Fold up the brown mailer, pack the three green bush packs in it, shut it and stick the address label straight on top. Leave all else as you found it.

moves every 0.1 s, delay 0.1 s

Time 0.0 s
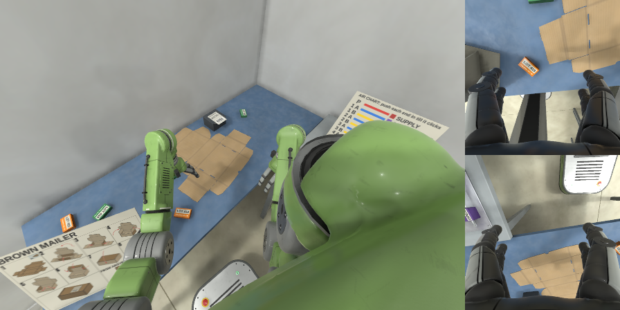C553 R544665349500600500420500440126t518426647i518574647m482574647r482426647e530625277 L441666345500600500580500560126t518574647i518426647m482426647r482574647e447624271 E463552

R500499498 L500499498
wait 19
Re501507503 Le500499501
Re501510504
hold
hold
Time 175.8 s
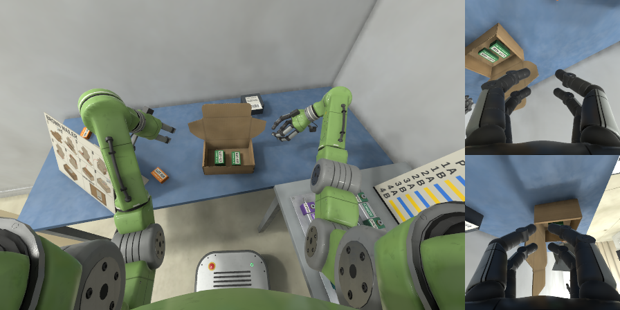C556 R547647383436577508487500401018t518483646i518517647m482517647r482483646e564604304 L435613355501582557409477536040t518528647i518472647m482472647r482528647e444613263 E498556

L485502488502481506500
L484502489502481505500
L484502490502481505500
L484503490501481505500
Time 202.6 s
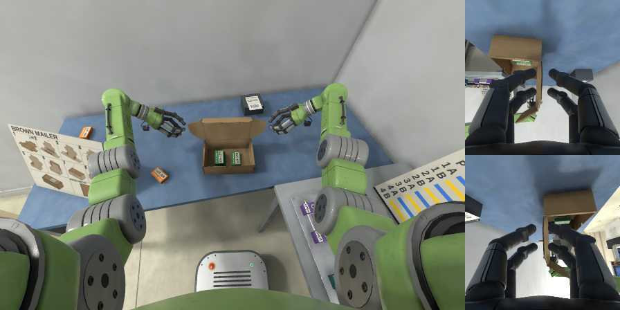C556 R545648394426567504494499400018t518483646i518517647m482517647r482483646e569595317 L439648389573567510486501599019t519517646i518483647m482482646r482517647e421600311 E498556

hold
hold
R491499497 L509499498
R483499497501500500500 L517499498501500500500
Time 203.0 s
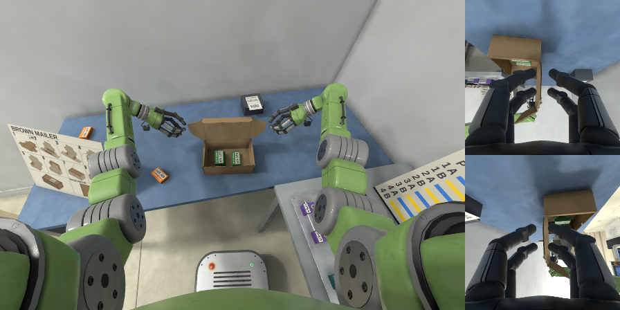C556 R545648393426567504494499400018t518483646i518517647m482517647r482483646e569596317 L439648389573567510486501599019t519517646i518483647m482482646r482517647e421600311 E498556

R478499497502499500500 L522499498502500500500
R480499497 L520499497
R487499497501500500500 L513499497
hold
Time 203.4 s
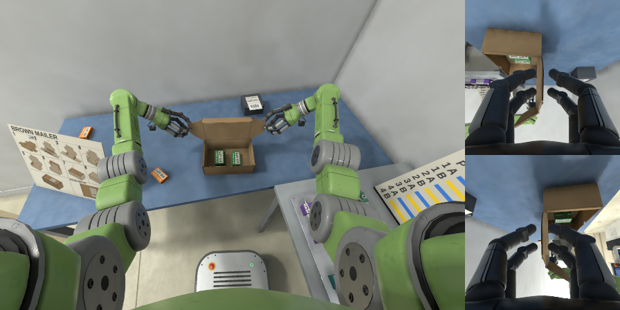C556 R537648393426567505494501400018t518483646i518517647m482517647r482483646e564599315 L447648389573567511486499599019t519517646i518483647m482482646r482517647e426604308 E498556

hold
hold
hold
hold
hold
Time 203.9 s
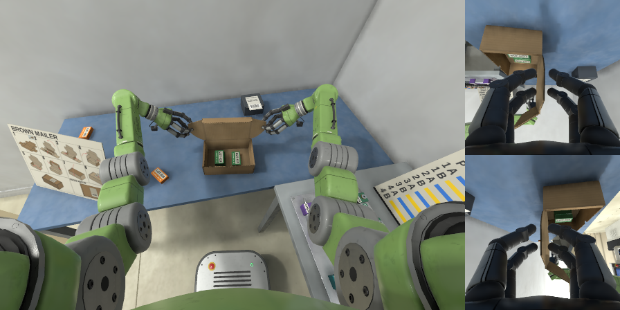C556 R536648393426567505494501400018t518483646i518517647m482517647r482483646e564600314 L448648389573567511486499599019t519517646i518483647m482482646r482517647e426604308 E498556

R500499499 L500498498
hold
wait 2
Rt500505500i500495500m500495500r500505500 Lt500495500i500505500m500504501r500494500
hold
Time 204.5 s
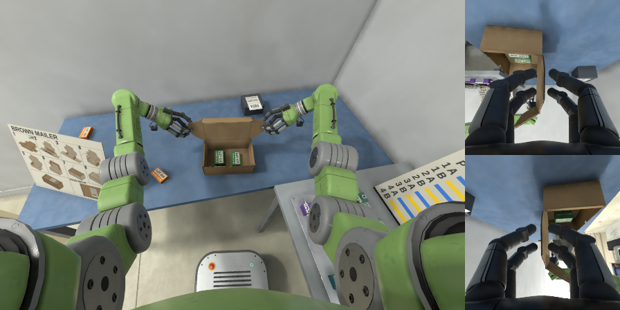C556 R536648393426567505494501400018t518483647i518517647m482517647r482483646e564599315 L448648389573567511486499599018t519517646i518483647m482482646r482517647e426604308 E498556

Rt500505500i500495500m500495500 Li500505500m500504500r500494500
Rt500505500i500495500m500495500r500505500 Lt500495500i500506500m500506500r500494500
Rt500505500i500495500m500495500r500505500 Lt500495500i500505500m500506500r500494500
Rt500505500i500495500m500495500r500505500 Li500506500r500494500
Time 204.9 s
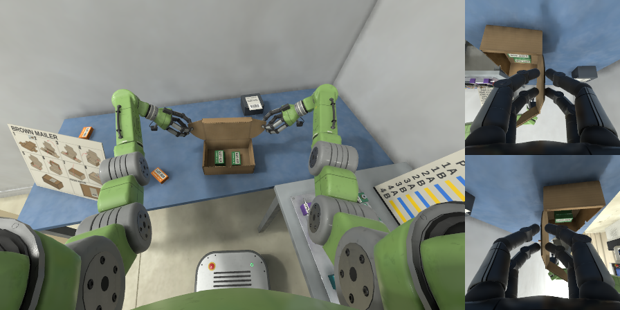C556 R536648393426567505494501400005t518490647i518511647m482511647r482489647e564599315 L448648389573567511486499599006t519510647i518489647m482488647r482510647e426604308 E498556

Rt500505500i500495500m500495500r500505500 Lt500495500i500506500m500506500r500497499
Rt500502500i500498500m500499500r500503500 Lt499500500i500502499m500502499r500497499
Rt500506497i500490495m500489495r500510495 Lt499494497i500510495m500512495r500488494
Rt500514492i500477487m500477487r500523487 Lt500485491i500522486m500524486r500475485
Rt500517490i500474484m500473484r500526484 Lt500476485i500533477m500535476r500464475
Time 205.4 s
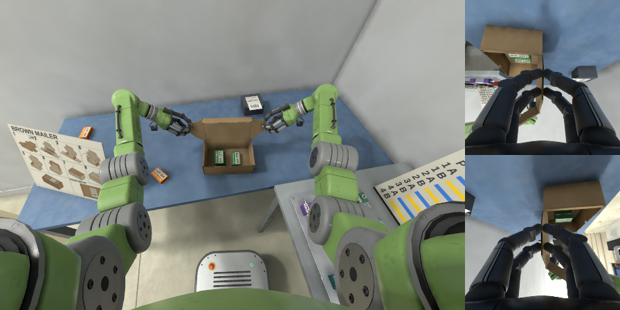C556 R536648393426567505494501400000t518494647i518507647m482508647r482492647e564599315 L447648389573567511486499599000t518507646i518494646m482491647r482507647e426604308 E498556

Rt500510495i500484492m500483491r500516492 Lt500482490i500526484m500528483r500471482
Rt500501498i500495497m500493497r500506497 Lt500490494i500516491m500519490r500479489
Rt500499500i500499499m500496499r500503499 Lt500497498i500506497m500509496r500489495
Rt500499499m500496498 Lt500502500i500499500m500504499r500495499
Rr500504498 Lm500504498r500495498
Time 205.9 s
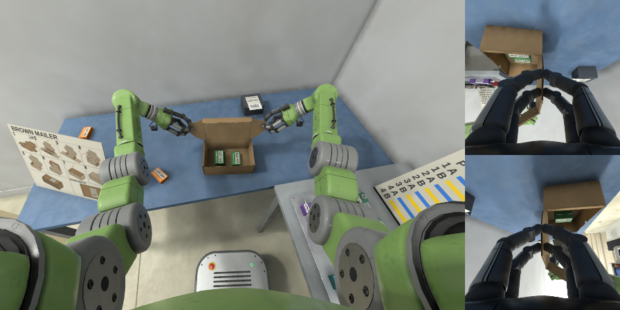C556 R536648393426567505494501400000t518493646i518506646m482507647r482492646e564599314 L448648389573567511486499599000t518506645i518495645m482492646r482506646e426604308 E498556

Rt500501499 Lm500505498
Lr500494497
Rt500511495i500485492m500482491r500518491 Lt500490495i500514493m500519491r500481490
Rt500506497i500492496m500489495r500510495 L500499498t500480488i500527482m500532480r500468479
Rt500501500i500499500m500496499r500504499 Lt500479487i500530480m500535477r500465476
Lt500487492i500520488m500526485r500473484
Lt500494497i500510495m500516492r500483491
Rm500495498 Lt500501500i500500499m500506497r500492497
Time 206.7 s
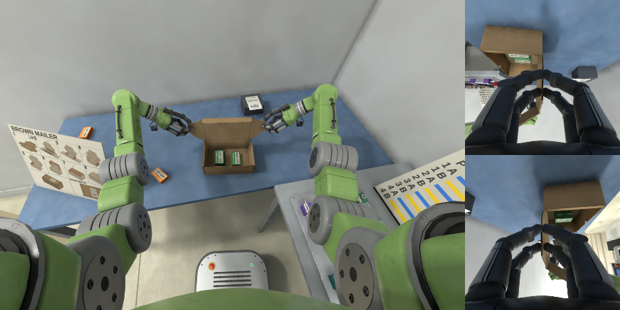C556 R536648393426567505494501400000t518493646i518506646m482508647r482492647e564599315 L448648389573567511486499599000t518506644i518496644m482493646r482506646e426604308 E498556

Ri500498499 Lt500503501i500497501m500504498r500495498
R500500496502500500500 L500499496502499500500
R500500491504501500500 L500500491504498501500
R499500488504503499500 L502500488504497501500t500491495i500513493m500519491r500481490
R498500487502506499500 L504499488502495501500t500480489i500527483m500532481r500468479
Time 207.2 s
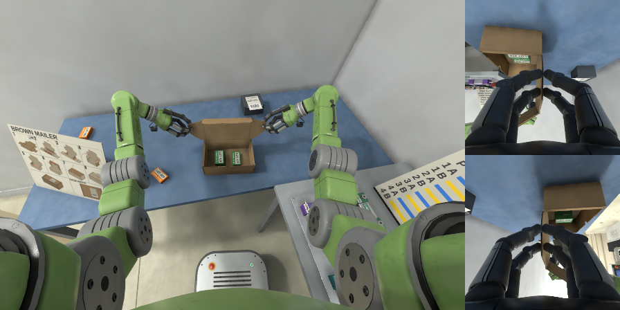C556 R536648392426567507493504400000t518493646i518506646m482508647r482492647e563602312 L448648388573567514484496599000t518509645i518493645m482491647r482506647e427607305 E498556

R496499488499508499500 L505499489500493501500t500477485i500532477m500537474r500462472
R494499488498509498500i500497499r500505498 L507499489498491502500t500484491i500523486m500529482r500469480
R493499487498510498500t500502499 L509499487498489502500t500491495i500514493m500520489r500478488
R493500483498513498500 L510499484498486502500t500498499i500504498m500511495r500487494
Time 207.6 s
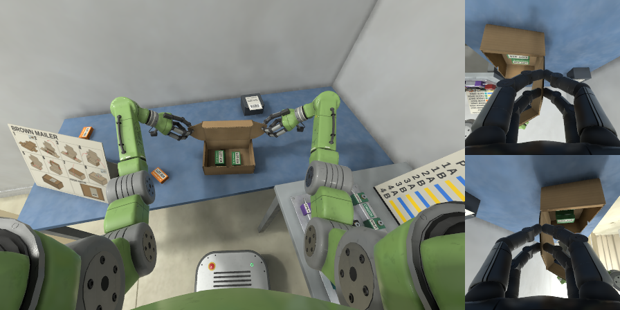C556 R536648388429569516483505402000t518493646i518506646m482507646r482491647e561608303 L449648384569569522475495597000t518506643i518496643m482493646r482506646e430614297 E498556

R491500480499516498500t500511495i500484492m500483491r500519490 L512499481498484502500t500504501i500496502m500503499r500495498
R488500479499518497500t500521489i500471482m500471481r500532480 L515499480498482502500i500496502
R486500480499518497500t500525485i500465475m500466475r500538473 L517499482499482502500
R484500481499518498500i500467476r500537474 L518500484499482503500t500496499i500505498m500510496r500487495
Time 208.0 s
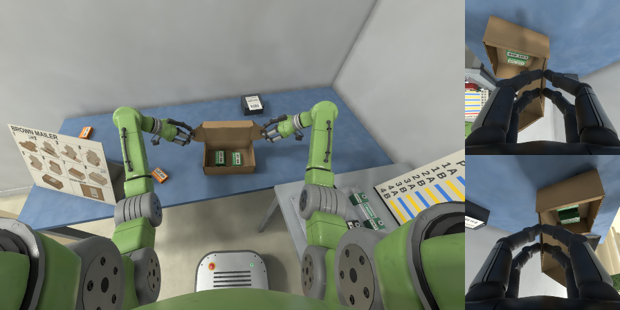C556 R533649382437572529462504408000t519495645i518504645m482505645r482492646e556616288 L452649378560572534453497588000t518509644i518493645m482492646r482508647e436621284 E498556

R482501484499517498500m500467477 L519501486499483502500t500485493i500521488m500525486r500473485
R480502487499516498500r500537475 L520501488499483502500t500476486i500533477m500537474r500462473
R479502490499516498500 L520502491499484501500t500480488i500527481m500535476r500463475
R479502492499515499500 L521502493499486501500t500488493i500518489m500528484r500471483
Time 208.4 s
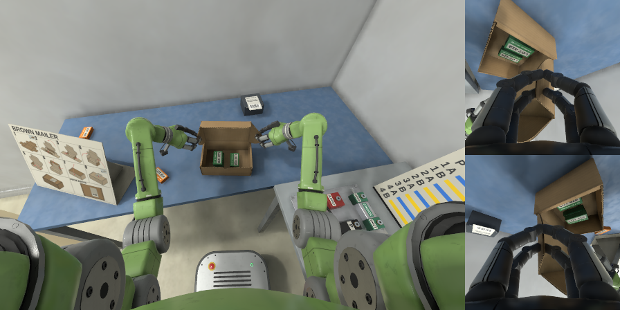C556 R527649376451575544437504423000t519496645i518506645m482504644r482491646e549622272 L458649373544575549429495571000t518506643i518496643m482491647r482508647e444628269 E498556

R480501494499513499500 L521502494498488501500t500495497i500509495m500518490r500479490
R480501497498511499500 L520502497498490500500t500502501i500499501m500509496r500489496
R484504496500508499500m500468476 L517505495500493500500t500504501i500496502m500506497r500491497
R490510490505503500500m500467475 L511511490505498500500
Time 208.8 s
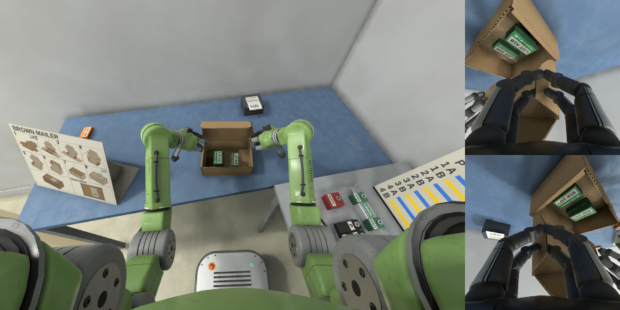C556 R522649374461576552423504436000t519496644i518506645m482504646r482489646e547623268 L463649371534576555418496556000t518507644i518495644m482490648r482511647e447629265 E498556

R494516485509498501500r500540474 L507517485508502500500
R495519484510497501500t499516490i500473483m500473482r500533481 L504520483510503500500t500491496i500513493m500522489r500475489
R495521485510497500500t499509494i500482490m500481489r500525488 L504521485510503501500t500480490i500527483m500535478r500461478
R496522487509497500500t500502498i500492496m500490495r500515495 L503522487510503501500t500477486i500532477m500541471r500455471
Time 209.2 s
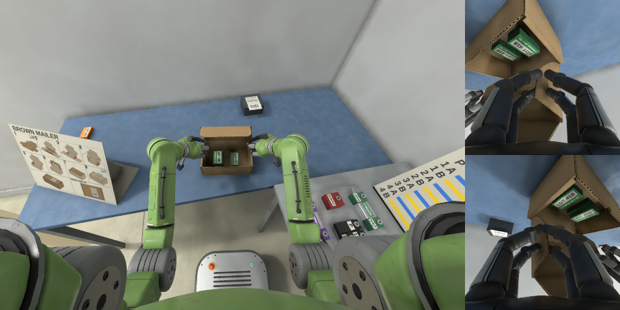C556 R521653370463570562420510441000t519496645i518506645m482505646r482489646e546627256 L465653367531570564415490552000t518509644i518494644m482488648r482513648e448633254 E498556

R498524489510497500500t500497500i500500499m500497498r500507498 L503523489510503500500t500484491i500522486m500533479r500462478
R501526491510498500500i500501500 L502524491510503500500t500492495i500513493m500524486r500470486
R502522493508498500500 L502520493508502501500t500499500i500504499m500514493r500480493
R501513496504499500500 L502511496505502501500t500505502i500496502m500506497r500489497
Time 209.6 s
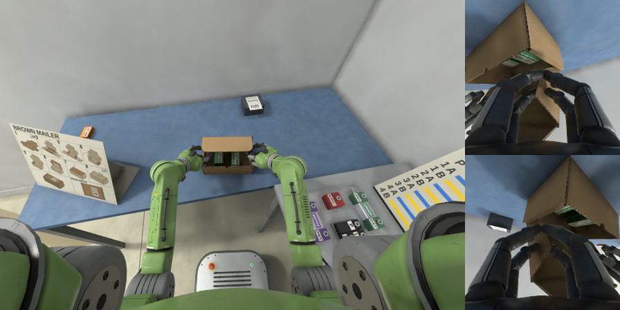C556 R521661365462560571421519442000t519492645i518506645m482508647r482488647e547631244 L466661362531560574416482551000t518506643i518496643m482491647r482511647e449636241 E498556

R500505499t500510495i500486492m500481490r500522490 Lt500504501i500495502m500506497
Rt500519489i500473483m500469481r500535480
Rt500523485i500468477m500463474r500541473 Lt500491496i500512494m500521490r500476489
Rt500516491i500477486m500472482r500533481 Lt500480490i500527483m500534479r500463478
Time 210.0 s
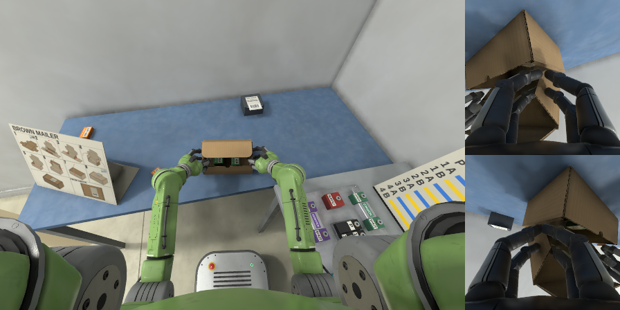C556 R521663364462557573421521442000t519494644i518505644m482507646r482489647e547632241 L465664361531556576416479550003t518510644i518492645m482489648r482511648e448637237 E498556

Rt500508495i500487492m500480489r500524488 Lt500476487i500533478m500540472r500457471
Rt500501499i500497498m500490495r500514494 Lt500482490i500526483m500536476r500461475
Rt500496501i500504502m500497499r500508498 Lt500489494i500517490m500527484r500469483
Lt500496498i500508497m500517491r500478490
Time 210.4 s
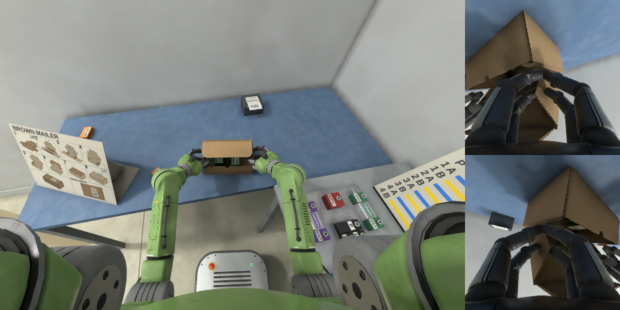C556 R521663364462556573421521443000t519494644i518505644m482507646r482488647e547632241 L465664361531556577416479550000t518505643i518496643m482491647r482511648e449637237 E498556

Lt500503501i500498502m500507497r500488496
Rt500508496i500488494m500483491r500520491 Lt500505501i500496502m500506497r500490497
Rt500519490i500474483m500470481r500533480
Rt500524486i500468477m500463474r500541473 Lt500500499i500500499m500510495r500486495
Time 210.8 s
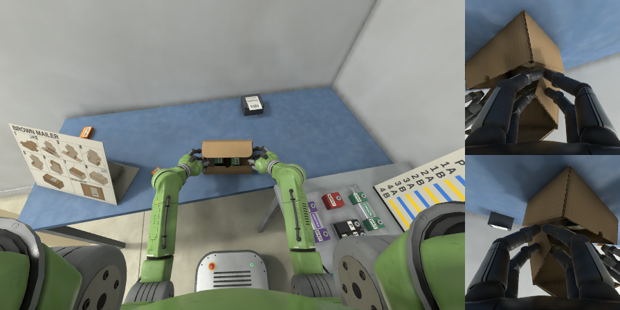C556 R521663364462557573421521442000t519492644i518506645m482508647r482489647e547632241 L465664361531556576416479550000t518509644i518494645m482489648r482511648e449637237 E498556

Rt500517490i500476484m500469480r500535479 Lt500487494i500517490m500525486r500472485
Rt500510494i500485491m500478487r500527486 Lt500477488i500530480m500538475r500460474
Rt500502498i500494497m500487493r500517492 Lt500479488i500528480m500539473r500459472
Rt500495502i500504502m500496499r500508498 L503500500t500487493i500519489m500530482r500467481
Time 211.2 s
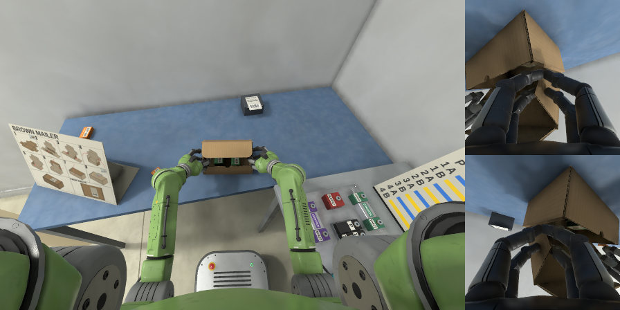C556 R521663364462557573421521443000t519495643i518505643m482507646r482489647e547632241 L465664361531556576416479550000t518506643i518496643m482490647r482511648e448637237 E498556

Ri500504502 Lt500495497i500510495m500520489r500475488
Rt500497501m500496498 Lt500502500i500500501m500510495r500485494
Rt500508496i500489494m500483491r500520491 Lt500505501i500495502m500506497r500490496
Rt500519490i500474484m500470481r500533481 Lt500504501i500495502
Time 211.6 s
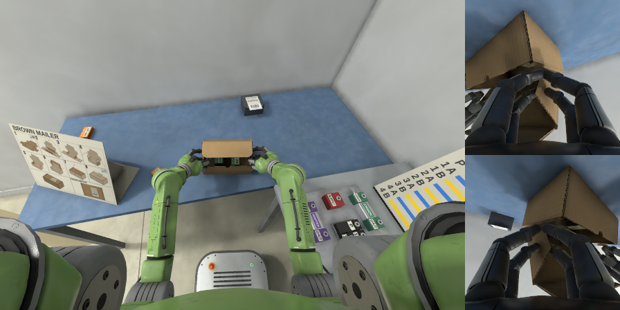C556 R521663364462557573421521442002t519490645i518508645m482508647r482488647e547632241 L465664361531556577416479550000t518507643i518495643m482490647r482511648e449637237 E498556

Rt500524486i500468477m500463473r500541472
Rt500517491i500477485m500470480r500534479 Lt500492497i500511495m500520490r500477490
Rt500509496i500485493m500478488r500526487 Lt500481491i500526484m500533480r500464479
Rt500502499i500495498m500488494r500516493 Lt500476486i500533477m500540472r500457471
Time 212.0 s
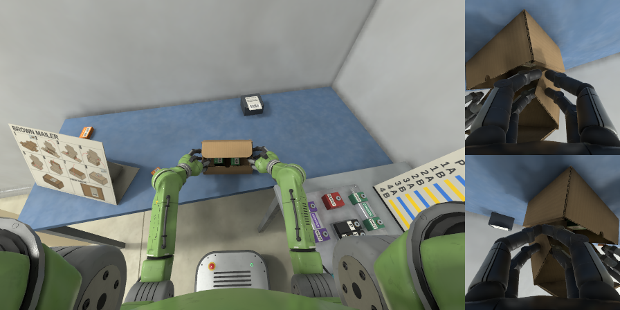C556 R521663364462556573421521443000t519495643i518504643m482507646r482489647e547632241 L465664361531557576416479550001t518510643i518492644m482489648r482511648e448637237 E498556

Rt500496501i500504502m500496498r500508497 Lt500483491i500524485m500534478r500462477
Rt500496501 Lt500490495i500515492m500525486r500470485
Rm500496498r500508497 Lt500498499i500506498m500515492r500480491
Rt500507497i500490495m500485492r500519492 Lt500504502i500496503m500505498r500490497
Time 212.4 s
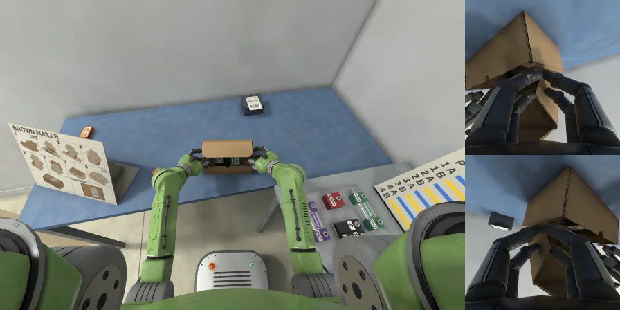C556 R521663364462557573421521443000t519491644i518507645m482508647r482488647e547632241 L465664361531556577416479550000t518506643i518496643m482491647r482511648e449637237 E498556

Rt500518491i500475485m500471482r500532482 Lt500504501i500496502m500506497
Rt500524486i500468477m500463474r500541473 Lt500503501
Rt500518490i500476484m500469480r500535479 Lt500493497i500510495m500518491r500479491
Rt500510495i500485492m500478488r500527487 Lt500482491i500525485m500531481r500465480
